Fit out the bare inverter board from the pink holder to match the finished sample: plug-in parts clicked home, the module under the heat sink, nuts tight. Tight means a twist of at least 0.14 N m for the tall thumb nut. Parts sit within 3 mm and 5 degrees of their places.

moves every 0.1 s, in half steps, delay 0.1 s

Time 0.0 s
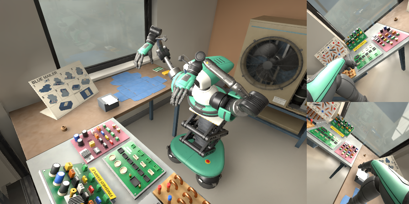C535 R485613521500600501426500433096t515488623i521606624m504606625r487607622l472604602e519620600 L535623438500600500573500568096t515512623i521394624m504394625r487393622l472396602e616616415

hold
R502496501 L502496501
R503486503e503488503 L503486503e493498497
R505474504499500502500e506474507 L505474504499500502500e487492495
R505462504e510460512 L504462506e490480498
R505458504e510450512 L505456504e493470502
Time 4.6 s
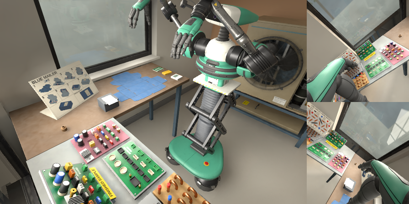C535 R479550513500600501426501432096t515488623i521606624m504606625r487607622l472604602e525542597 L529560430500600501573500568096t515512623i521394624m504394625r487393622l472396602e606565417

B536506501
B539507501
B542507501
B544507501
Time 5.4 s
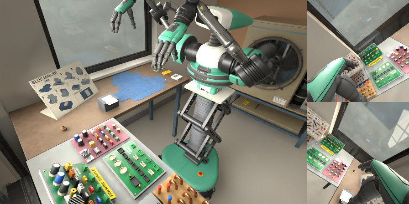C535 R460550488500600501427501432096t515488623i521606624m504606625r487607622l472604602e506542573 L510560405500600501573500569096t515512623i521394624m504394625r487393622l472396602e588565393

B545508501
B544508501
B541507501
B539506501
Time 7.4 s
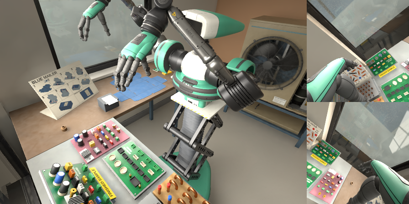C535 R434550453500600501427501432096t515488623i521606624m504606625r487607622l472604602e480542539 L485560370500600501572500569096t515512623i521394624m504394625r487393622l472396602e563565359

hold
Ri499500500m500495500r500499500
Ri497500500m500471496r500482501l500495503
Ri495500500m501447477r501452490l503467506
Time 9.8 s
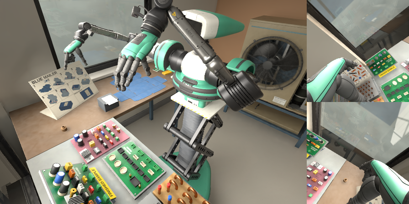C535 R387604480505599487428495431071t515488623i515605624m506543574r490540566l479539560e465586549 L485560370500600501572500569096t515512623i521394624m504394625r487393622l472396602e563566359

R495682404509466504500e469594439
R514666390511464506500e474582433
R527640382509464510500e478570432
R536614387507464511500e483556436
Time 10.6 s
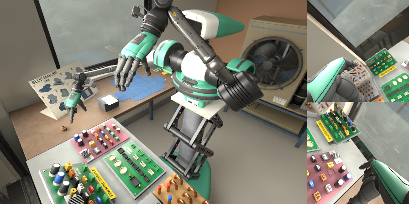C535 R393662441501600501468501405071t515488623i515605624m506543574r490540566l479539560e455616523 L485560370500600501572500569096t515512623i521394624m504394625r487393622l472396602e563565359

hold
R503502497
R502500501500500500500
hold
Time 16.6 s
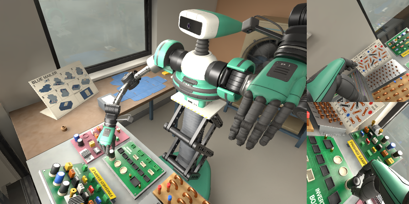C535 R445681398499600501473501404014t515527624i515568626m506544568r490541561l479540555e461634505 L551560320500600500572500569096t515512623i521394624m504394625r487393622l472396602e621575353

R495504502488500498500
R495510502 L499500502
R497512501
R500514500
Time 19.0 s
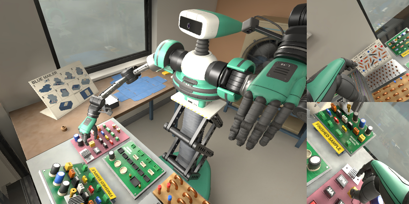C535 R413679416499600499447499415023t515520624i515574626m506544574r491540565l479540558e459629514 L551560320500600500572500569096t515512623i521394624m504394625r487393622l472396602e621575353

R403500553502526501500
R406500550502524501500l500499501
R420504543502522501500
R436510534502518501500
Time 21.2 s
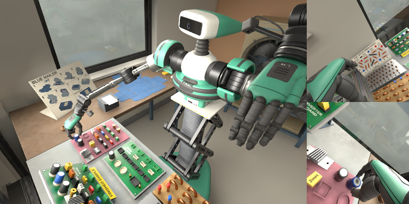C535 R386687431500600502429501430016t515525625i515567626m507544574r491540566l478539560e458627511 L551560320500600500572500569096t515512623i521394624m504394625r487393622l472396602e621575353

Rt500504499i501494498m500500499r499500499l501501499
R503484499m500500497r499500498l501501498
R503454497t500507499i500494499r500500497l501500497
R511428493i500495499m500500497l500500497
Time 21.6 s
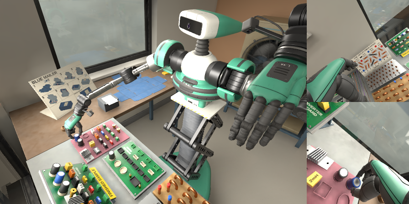C535 R386686431500600502429501430015t515524625i515565625m507544573r490540565l479539559e457627511 L551560320500600500572500569096t515512623i521394624m504394625r487393622l472396602e621575353

R525420486
R544428474t501506499i501494499m500500498r500501498
R564444460
R581466449e498498499
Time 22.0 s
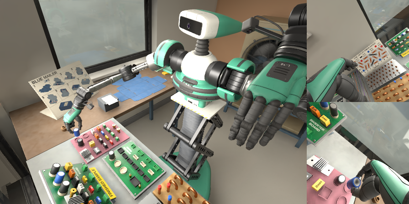C535 R391672428499600502428501430015t515525625i515566626m507544570r490540562l479539556e456624514 L551560320500600500572500569096t515512623i521394624m504394625r487393622l472396602e621575353

R592486443
R597496440500500500500
R600500439
R599500441
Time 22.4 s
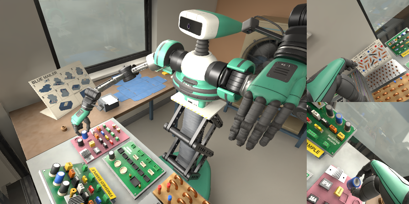C535 R408667416499600501428500430015t515525625i515565626m507544569r490541561l479539556e456625512 L551560320500600500572500569096t515512623i521394624m504394625r487393622l472396602e621575353

R597498440
R598500438
R598500438
R597502440
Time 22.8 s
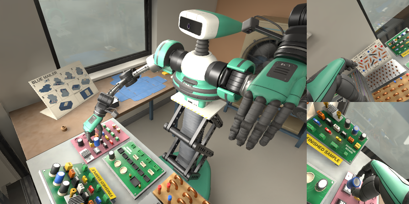C535 R428667404499600501428500430015t515525625i515565626m507544569r490541561l479539556e458630504 L551560320500600500572500569096t515512623i521394624m504394625r487393622l472396602e621575353

R594506443
R585522449e521520450
R572540456499500502500e522520459
R550554470
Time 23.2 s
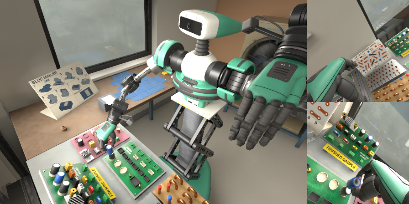C535 R448670391499600501428500430015t515525625i515565626m507544569r490541561l479539556e463636492 L551560320500600500572500569096t515512623i521394624m504394625r487393622l472396602e621575353

R527562485
R511550493
R503526499
hold
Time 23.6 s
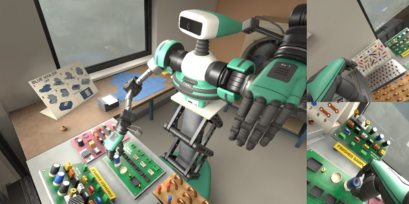C535 R453680388498600501428499430015t515525625i515565626m507544569r490541561l479539556e466639490 L551560320500600501572500569096t515512623i521394624m504394625r487393622l472396602e621575353

hold
hold
R499500502501500498500
R497504501501500496500
R497508501
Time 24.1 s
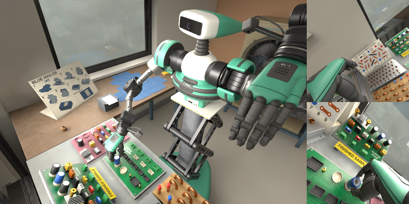C535 R453681388499600501428499430015t515525625i515565626m507544569r490541561l479539556e466639490 L551560320500600500572500569096t515512623i521394624m504394625r487393622l472396602e621575353

R498512499
R500512500
R500510500
R499506502
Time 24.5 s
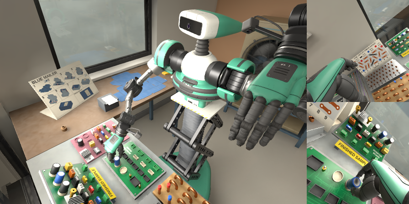C535 R453684388500600501428501430015t515525625i515565626m507544569r490541561l479539556e467640490 L551560320500600500572500569096t515512623i521394624m504394625r487393622l472396602e621575353

hold
hold
hold
R500500500t500503499i500497499
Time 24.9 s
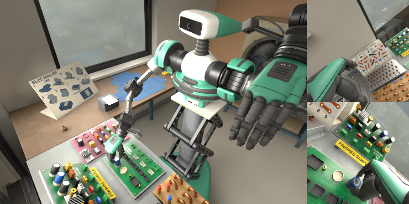C535 R453684388500600501428501430015t515525625i515565626m507544569r490541561l479539556e467640490 L551560320500600500572500569096t515512623i521394624m504394625r487393622l472396602e621575353

R500502500t499500500i500499500
Rt500499500i500501500
R497496501t500498500i500502500
R486476508t500498500i500503500
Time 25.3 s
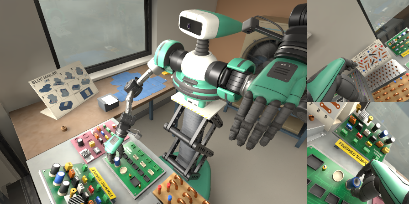C535 R453684388500600501428501430017t515523625i515566626m507544569r490541561l479539556e467640490 L551560320500600500572500569096t515512623i521394624m504394625r487393622l472396602e621575353

R470458517t500497500i500503500
R443460532t500495500i500507500m500500502r500500502l500500501
R420478547t500498500m500499503l500500502
R403492553i500503500m500499503r500499503e475472550
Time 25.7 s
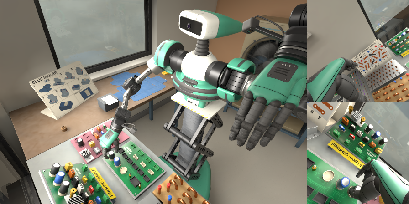C535 R445678392500600501428501430023t515519625i515572626m507544570r490541562l478539556e464638493 L551560319500600501572500569096t515512623i521394624m504394625r487393622l472396602e621575353

R398498556m500500503r500500502l500500502e477470549
R395500557r500500502e481472546
R397500558t500501500r500500502e484476543
R399500558l501500501e486476537
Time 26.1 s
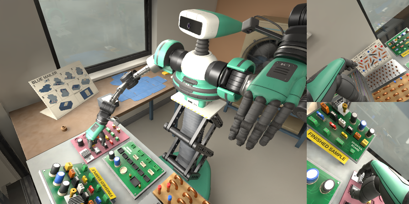C535 R425678404500600501428501430024t515520625i515574626m507543574r490540565l478539559e460632503 L551560320500600500572500569096t515512623i521394624m504394625r487393622l472396602e621575353

R397498558
R400500554i500499499
R406504552499500502500
R422512543
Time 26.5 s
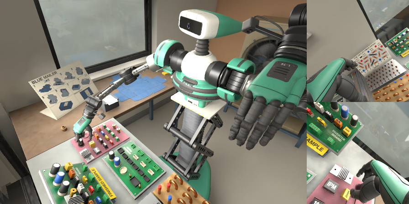C535 R402678417500600502428501430023t515520625i515573625m507543574r490540566l479539559e457627510 L551560320500600500572500569096t515512623i521394624m504394625r487393622l472396602e621575353

R443520532
R470516518
hold
hold
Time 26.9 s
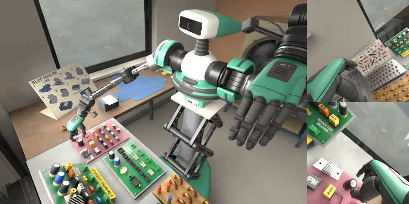C535 R395681421500600502429501430023t515520625i515573625m507543574r490540566l479539559e457626510 L551560320500600500572500569096t515512623i521394624m504394625r487393622l472396602e621575353

hold
R500500500
R500506500
R500516500498500499500
R500526500
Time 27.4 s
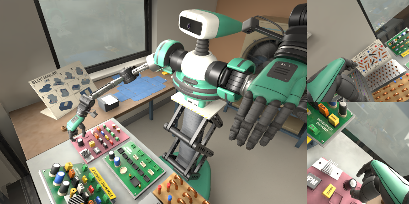C535 R395681422500600502428501430023t515520625i515573625m507543574r490540566l479539559e457626510 L551560320500600500572500569096t515512623i521394624m504394625r487393622l472396602e621575353

R500530500
R501522498
hold
R500502500
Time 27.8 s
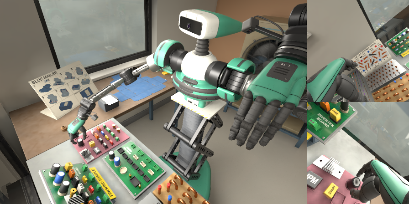C535 R395687421500600501429501430023t515520625i515573625m507543574r490540566l479539559e458628509 L551560320500600500572500569096t515512623i521394624m504394625r487393622l472396602e621575353

hold
hold
Rt500506499i500496500
hold
Rt500505500i500496500
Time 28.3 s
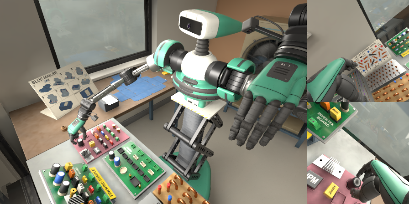C535 R395687421500600501428501430019t515523624i515571625m507543574r490540566l479539559e458628509 L551560320500600500572500569096t515512623i521394624m504394625r487393622l472396602e621575353

Rt500503500i500496500
Rt500498500i500496500
Rt500501500i500499500
Rt500505499i500497499m499500499r500500498l500500499
Ri500498499m500500497r500500497l500500498
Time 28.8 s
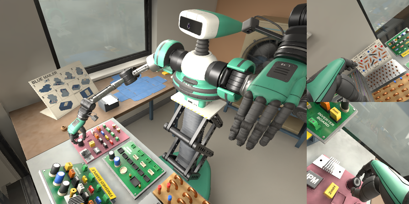C535 R395687421500600501428500430016t515525624i515568625m507543574r490540566l479539559e458628509 L551560320500600500572500569096t515512623i521394624m504394625r487393622l472396602e621575353

R502482501t500505499i500497499l500500497
R504454500m500500497r500500497
R511428493m500500497l500501498
R525420484r499501498
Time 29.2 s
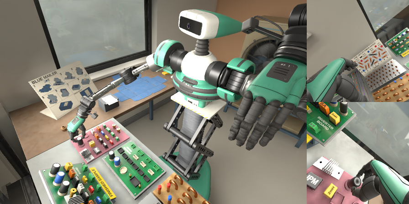C535 R395682421500600501428500430014t515526624i515568625m507544570r491540562l479539556e457627510 L551560320500600501572500569096t515512623i521394624m504394625r487393622l472396602e621575353

R545428472
R566446461e493490495
R584466448
R592484443
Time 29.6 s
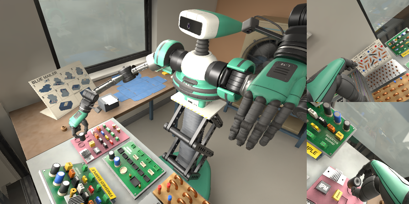C535 R405669415499600500428500430014t515526624i515568625m507544568r490541561l478540555e456625510 L551560320500600500572500569096t515512623i521394624m504394625r487393622l472396602e621575353

R597496440
R599500441
R600500439
R600498439
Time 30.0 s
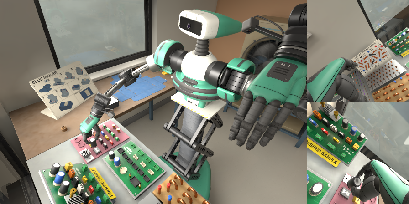C535 R424667403499600500428500430014t515526624i515568625m507544568r490541561l478540555e457628504 L551560320500600500572500569096t515512623i521394624m504394625r487393622l472396602e621575353

R600498439
R598500438
R597502440499500502500e521516439
R595506442e522514440
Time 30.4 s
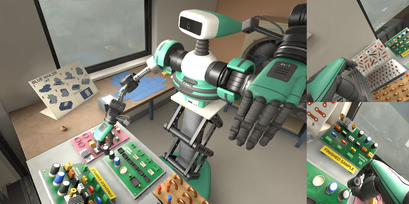C535 R444667390499600500428500430014t515526624i515568625m507544568r490541561l478540555e461633493 L551560320500600500572500569096t515512623i521394624m504394625r487393622l472396602e621575353

R584520448e527516446
R569540458e531520456
R550554470e528522472
R530562483e521520489
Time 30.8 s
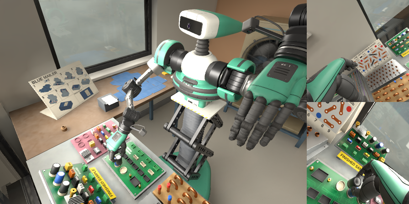C535 R460673380499600500428499431014t515526624i515568625m507544568r490541561l478540555e466636482 L551560319500600500572500569096t515512623i521394624m504394625r487393622l472396602e621575353

R513552494
R503524499
hold
hold
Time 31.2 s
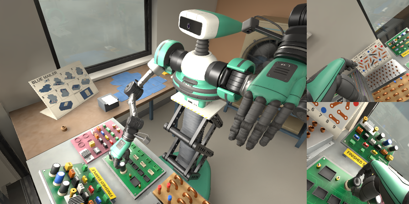C535 R462681378499600500428499430014t515526624i515568625m507544568r490541561l478540555e469639481 L551560320500600500572500569096t515512623i521394624m504394625r487393622l472396602e621575353

hold
R500500500
R500502500
R499504502
R501508503
R499512502
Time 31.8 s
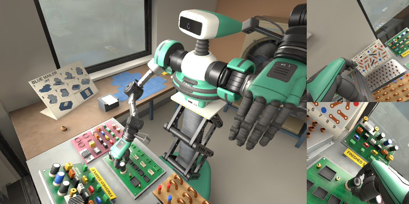C535 R462681378499600500428499430014t515526624i515568625m507544568r490541561l478540555e469639481 L551560320500600500572500569096t515512623i521394624m504394625r487393622l472396602e621575353

R500514500
R500512500
R500508500
hold
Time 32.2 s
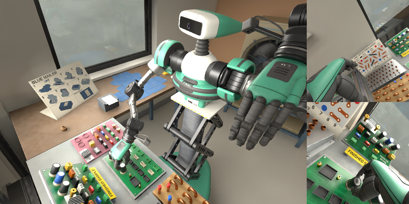C535 R462684378499600500428499430014t515526624i515568625m507544568r490541561l478540555e470640481 L551560320500600500572500569096t515512623i521394624m504394625r487393622l472396602e621575353

hold
R499502502t500503500
Rt500501500i500499500
Rt500499500i500501500
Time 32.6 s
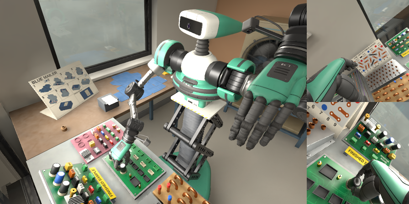C535 R462684378499600500428499430014t515526624i515568625m507544568r490541561l478540555e470640481 L551560320500600500572500569096t515512623i521394624m504394625r487393622l472396602e621575353

R499496502500498500500t500499500i500502500
R493476506500494500500t500498500i500502500
R485456511500486500500t500497500i500503500
R471460521500476500500t500496500i500502500m500500502r500500501l500500501
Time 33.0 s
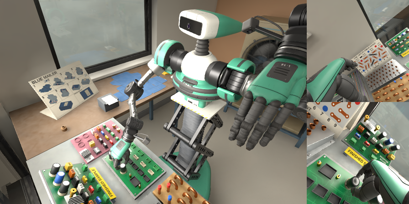C535 R462682379499600500430499428017t515524624i515570625m507544568r490541561l478540555e469640482 L551560319500600501572500569096t515512623i521394624m504394625r487393622l472396602e621575353

R462478528500468500500m500500504r500500502l500500502
R455490534500464500500i500501500m500500504
R454496536500460500500m500500503r500500502l500500502
R454498538500460500500r500500502
